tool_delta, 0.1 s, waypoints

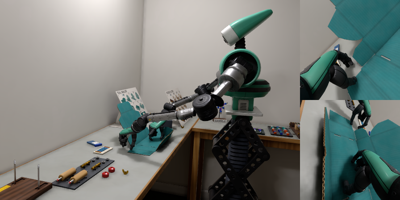R 62 484 1719, -2 100 5, -80 2 -60, 40, tips 15 9 114, 15 82 114, 7 44 74, -10 40 66, -21 39 60. L -102 470 1517, -7 98 16, 79 15 -60, 37, tips 14 -21 124, 24 -72 125, 6 -72 125, -10 -40 66, -21 -39 59. Base. Camera 1292, 1 14 99, 100 -5 0

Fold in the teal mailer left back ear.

R500498511499500500496t501506500i501502502m500499501r500500500l500500499 L518494505500500502498t500499500i500500500m501500500r500500500l500500499 B500500500
